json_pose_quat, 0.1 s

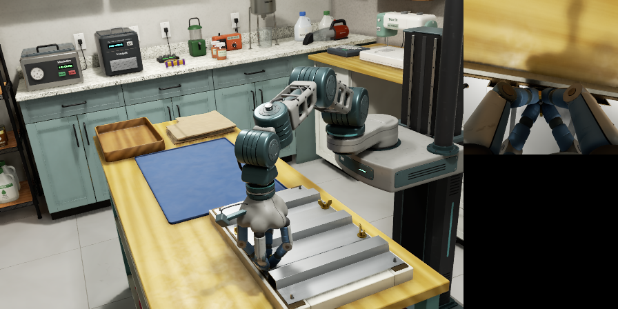R 630 376 58, 0 0 -100, -57 -82 0, 9, tips 0 -14 157, 13 0 158, 0 14 157, -13 0 157. Base. Camera 953 1156 650, -30 -88 -37, -93 36 -9
{"arm": {"position": [0.630, 0.376, 0.058], "rotation": [0.001, 0.955, -0.296, 0.000], "gripper": 0.009, "thumb": [0.000, -0.014, 0.157], "index": [0.013, 0.000, 0.158], "middle": [0.000, 0.014, 0.157], "ring": [-0.013, 0.000, 0.157]}, "base": [0.000, 0.000, 0.000]}

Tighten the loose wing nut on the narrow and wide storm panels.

{"arm": {"position": [0.630, 0.376, 0.078], "rotation": [0.001, 0.973, -0.233, 0.000], "gripper": 0.000, "thumb": [0.000, -0.013, 0.156], "index": [0.009, 0.000, 0.156], "middle": [0.000, 0.012, 0.156], "ring": [-0.010, 0.000, 0.155]}}
